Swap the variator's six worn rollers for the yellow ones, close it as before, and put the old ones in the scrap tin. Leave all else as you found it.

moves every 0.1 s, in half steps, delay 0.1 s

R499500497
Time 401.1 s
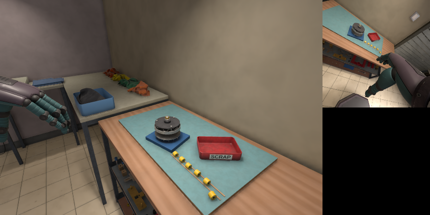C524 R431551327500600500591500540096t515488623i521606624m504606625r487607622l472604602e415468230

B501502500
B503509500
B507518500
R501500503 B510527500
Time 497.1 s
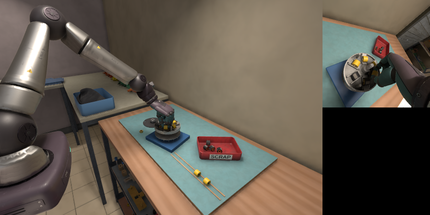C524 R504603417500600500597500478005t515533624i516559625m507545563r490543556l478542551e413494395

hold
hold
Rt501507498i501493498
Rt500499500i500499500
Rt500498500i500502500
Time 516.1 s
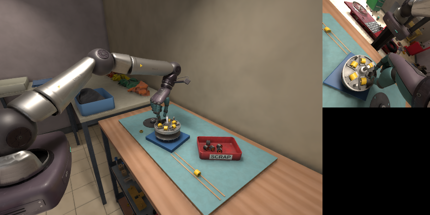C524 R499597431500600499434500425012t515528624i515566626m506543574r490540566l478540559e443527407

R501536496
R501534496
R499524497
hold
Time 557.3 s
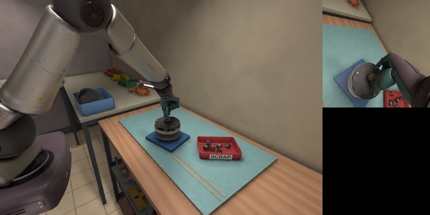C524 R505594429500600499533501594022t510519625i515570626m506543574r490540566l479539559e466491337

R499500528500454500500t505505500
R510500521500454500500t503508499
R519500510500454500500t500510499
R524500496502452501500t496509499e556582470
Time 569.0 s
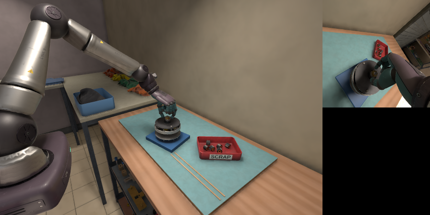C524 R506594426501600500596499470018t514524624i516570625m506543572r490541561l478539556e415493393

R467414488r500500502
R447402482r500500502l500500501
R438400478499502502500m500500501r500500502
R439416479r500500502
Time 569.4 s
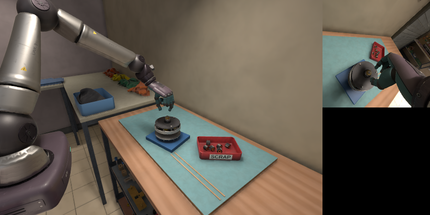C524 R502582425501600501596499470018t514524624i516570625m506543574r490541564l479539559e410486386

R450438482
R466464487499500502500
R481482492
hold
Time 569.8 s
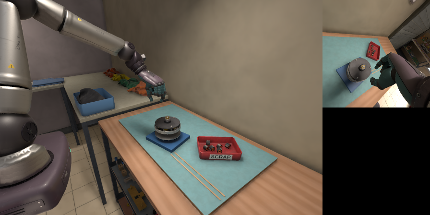C524 R493571422500600500595500470017t514524624i516570625m506543574r490541566l478539560e405480376

hold
R498498496
hold
hold
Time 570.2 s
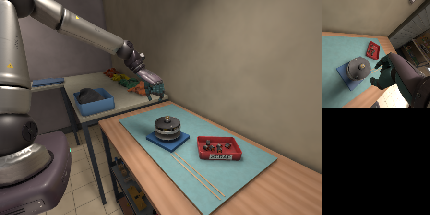C524 R492570422500600500595500470017t514524624i516570625m506543574r490541566l478539560e404479375

hold
hold
hold
hold
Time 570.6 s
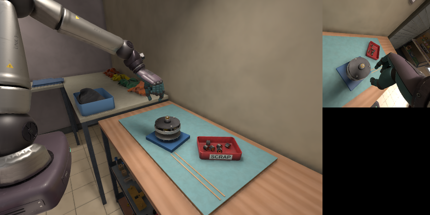C524 R492570422500600500595500470017t514524624i516570625m506543574r490541566l478539560e404479375

done
